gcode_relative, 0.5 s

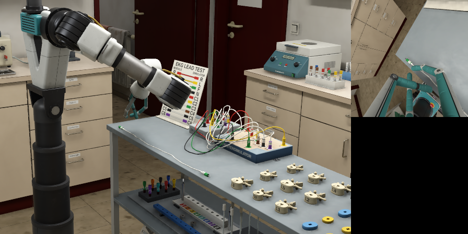R 440 115 86, 2 60 -80, -2 -80 -60, 40, tips 0 53 154, 11 6 199, -12 7 200. Base. Camera -838 -1829 763, 60 75 -28, 79 -62 2

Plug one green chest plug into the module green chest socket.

G91 G1 X-1.4 Y14.5 Z-29.0 A0.5 B0.0 C-0.7 S40.3
